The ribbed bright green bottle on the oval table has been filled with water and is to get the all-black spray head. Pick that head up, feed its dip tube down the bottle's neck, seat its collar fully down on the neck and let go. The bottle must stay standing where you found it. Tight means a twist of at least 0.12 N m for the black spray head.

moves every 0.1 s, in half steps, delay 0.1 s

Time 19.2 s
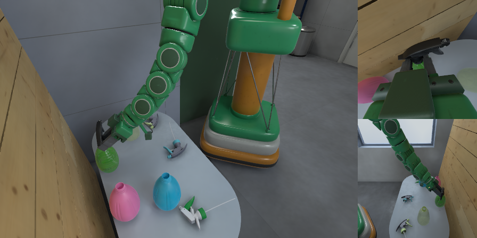C537 R433623377425565487483500599031e506518406

hold
hold
hold
hold
hold
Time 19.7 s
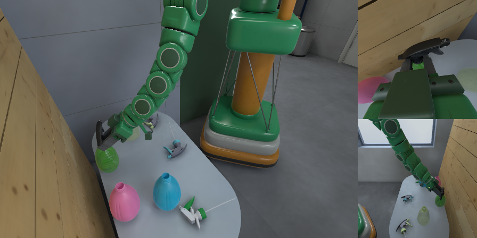C537 R433623377425565487483500599031e506518406

hold
hold
hold
hold
hold
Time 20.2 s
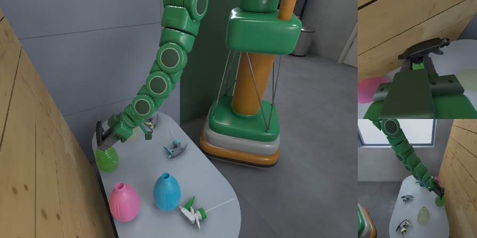C537 R433623377425565487483500599031e506518406

hold
hold
hold
hold
hold
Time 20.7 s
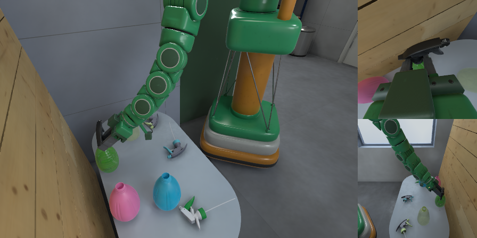C537 R433623377425565487483500599031e506518406

hold
hold
hold
hold
hold
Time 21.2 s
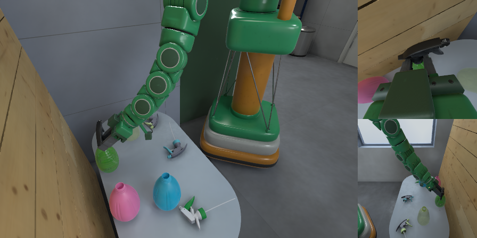C537 R433623377425565487483500599031e506518406

hold
hold
hold
hold
hold
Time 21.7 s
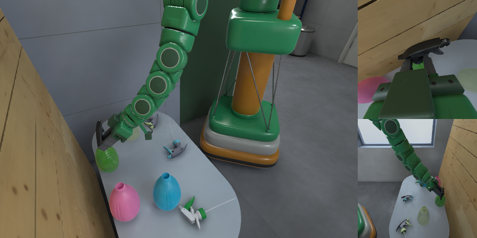C537 R433623377425565487483501599031e506518406

hold
hold
hold
hold
hold
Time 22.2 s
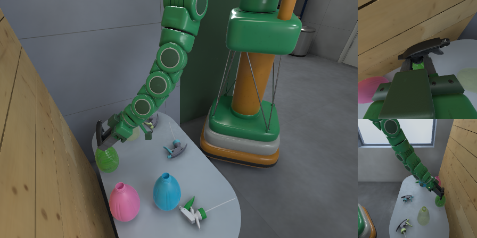C537 R433623377425565487483501599031e506518406

hold
hold
hold
hold
hold
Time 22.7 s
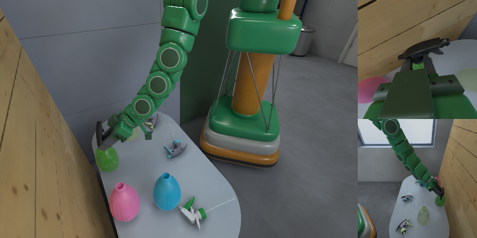C537 R433623377425565487483501599031e506518406

hold
hold
hold
hold
hold
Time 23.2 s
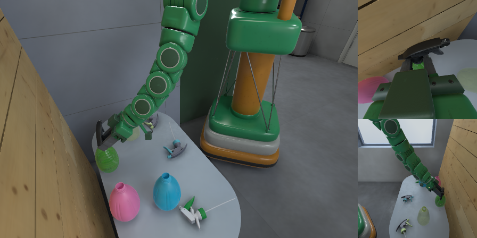C537 R433623377425565487483501599031e506518406

hold
hold
hold
hold
hold
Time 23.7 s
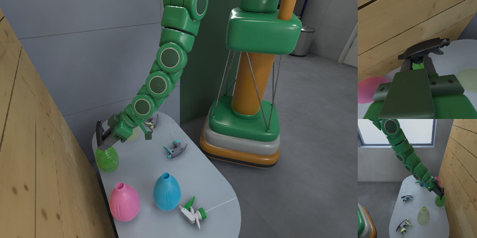C537 R433623377425565487483501599031e506518406

hold
hold
hold
hold
R500502500500500500516
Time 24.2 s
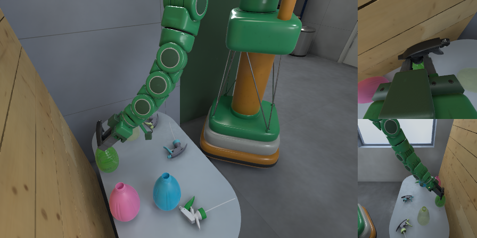C537 R433623377425565487483501599031e506518406

hold
hold
hold
R502498501
R506492502
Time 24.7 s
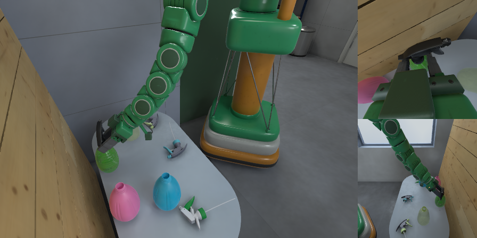C537 R433623377425565487483500599047e506518406

R515486504
R529476505
R541466507500496497500
R541460507502484481500
R535460507504470463500
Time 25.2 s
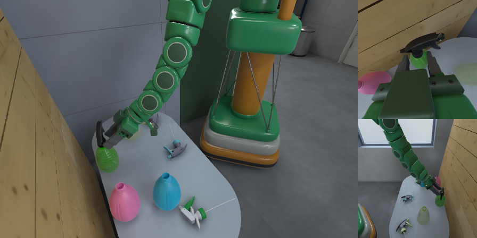C537 R441617378427567485480501598047e509507407

R528464504504464457500
R519474508503464464500
R509482505500472474500
R503490505501482483500
R502494504500486487500
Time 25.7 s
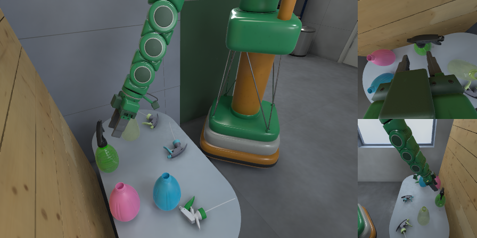C537 R446610379456584470455509589047e499492419

R504496501499488489500
R504494501499486489500
R504494501499482489500
R504492501497480488500
R507486498497472485500e463504560
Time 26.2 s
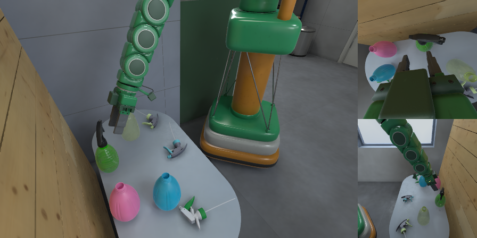C537 R447608380468588465445513583047e495493431

R507480501498460483500e448502566
R501470496500448484500e438504568
R494462498506432492500
R482460496516424500500
R474470497527424508500
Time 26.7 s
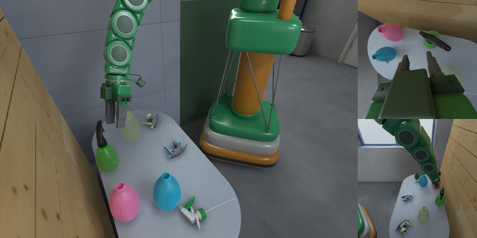C537 R448601379496592460415518550047e481493442

R468482498533430513500
R465490495532440515500
R467498494531446512500
R469504494528456510500
R469512494523468506500
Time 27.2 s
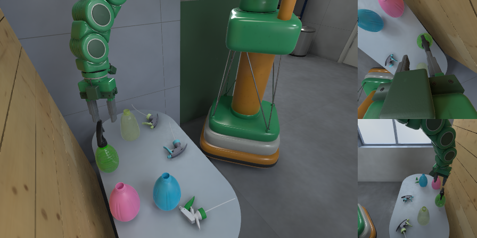C537 R439598378502599489400502496047e476501431

R471514495519478505500
R481516495510488503500e504538470
R490514497e501512483
hold
hold
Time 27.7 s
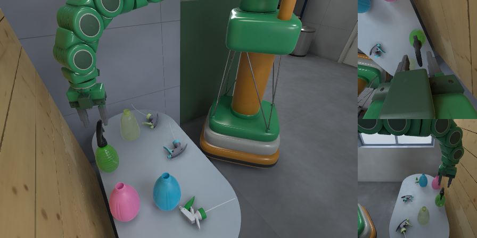C537 R434602378501600500402501483047e476510425

hold
hold
hold
hold
R500508497
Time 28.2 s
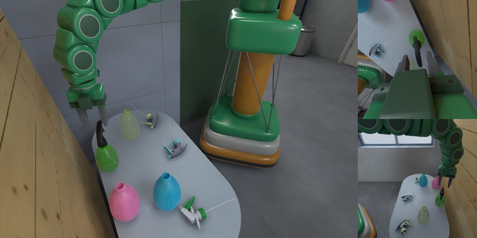C537 R434602377500600500402500483047e476510425

R500518497500498500500e502506488
R500528497e504506482
R498532499502498501500e505510481
R503534500502498501500e506516482
R503526500e506512487
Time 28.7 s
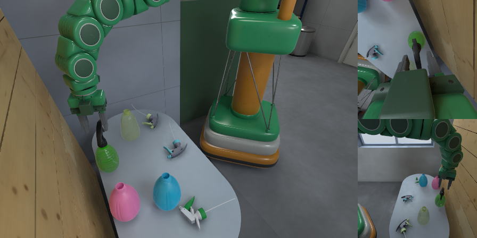C537 R434608376500600500402500481047e477514421

R501516498
R500510500
hold
hold
hold
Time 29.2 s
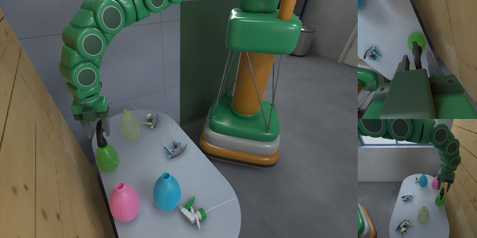C537 R434612377500600500402500481047e478515420

hold
R500500500500500500460
R500500500500500500460
R500498500500500500460
R500498500500500500468
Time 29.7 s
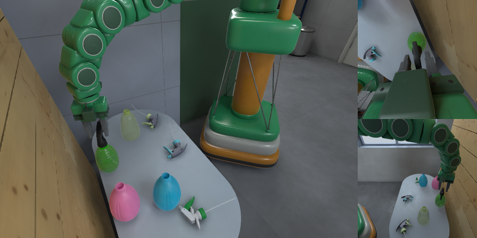C537 R434612377500600500402500481025e478515420

hold
hold
R500504500
R500510500e502506494
R500516500500506500500e503508492
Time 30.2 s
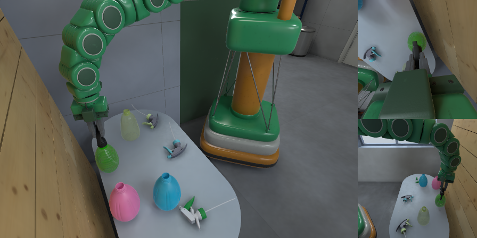C537 R434612376500600500402500481014e478515419

R500518500500520500500e503508492
R500520500499546502500
R502520501499576502500
R503520500499596502500
R500520500499602502500
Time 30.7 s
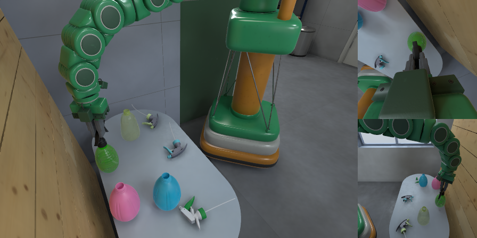C537 R434612376500600501403500523014e479514416

R500520500499602502500
R500520500499604502500
R501520498499604502500
R500520500498604503500e523524487
R502520501498604503500
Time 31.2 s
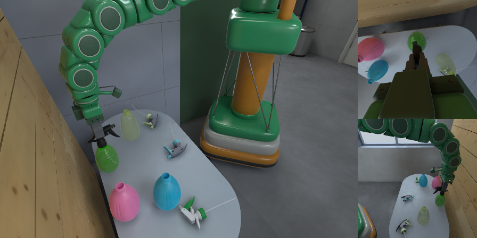C537 R434612376501600501463499593014e483517413

R502520501499604502500
R500520500500602503500
R500520500500598503500
R499520502499596502500e504518501
R499520502499596502500e497500500
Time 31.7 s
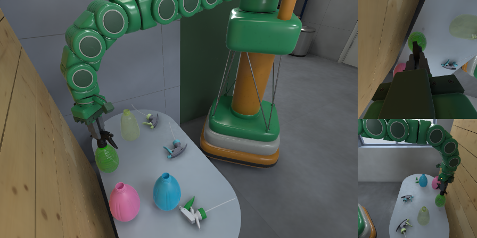C537 R434612376500600500554500584014e486520412

R502520501500594503500e500506500
R502520501500594503500e506516499
R502520501499592502500e500508500
R500520503500578500500e492496504
R503520502500560500500e486488504
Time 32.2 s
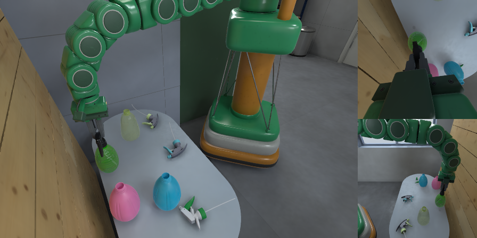C537 R434612376500600500599500515014e485519412

R503514502500534500500e488486506
R503508502500514500500e491492505
R500506503
hold
hold
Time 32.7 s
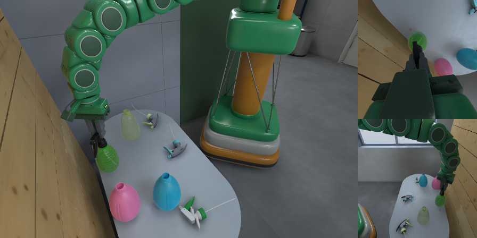C537 R434612376499600500600501493014e483514413

hold
hold
hold
hold
hold
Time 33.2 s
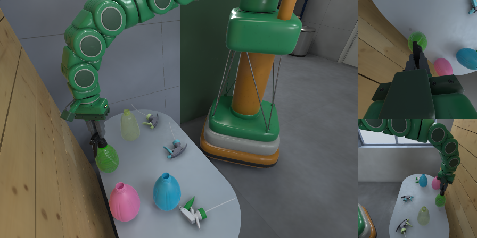C537 R434612376499600500600501493014e483514413

hold
hold
hold
hold
hold
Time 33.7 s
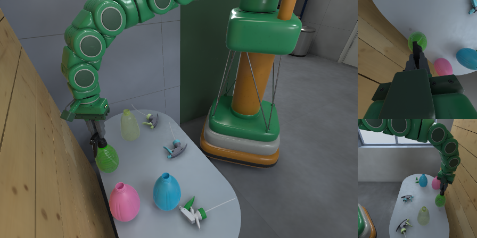C537 R434612376499600500600501493014e483514413

hold
hold
hold
hold
hold
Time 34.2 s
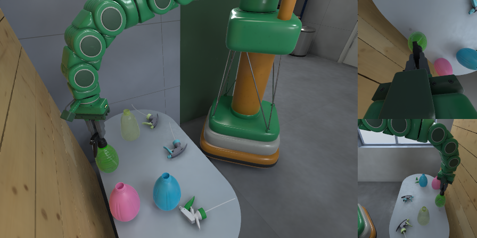C537 R434612376499600500600501493014e483514413

hold
hold
hold
hold
hold
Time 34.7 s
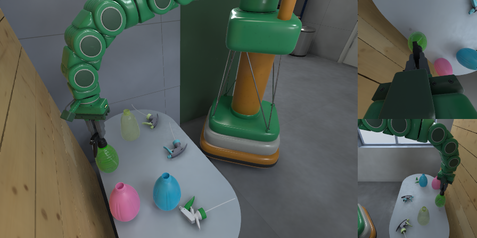C537 R434612376499600500600501493014e483514413

hold
hold
hold
hold
hold
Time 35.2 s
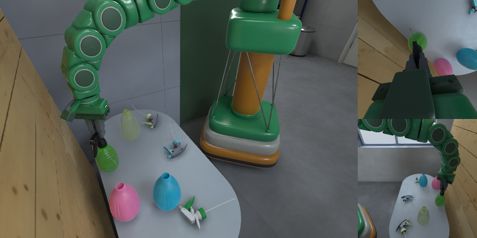C537 R434612376499600500600501493014e483514413

hold
hold
hold
hold
hold
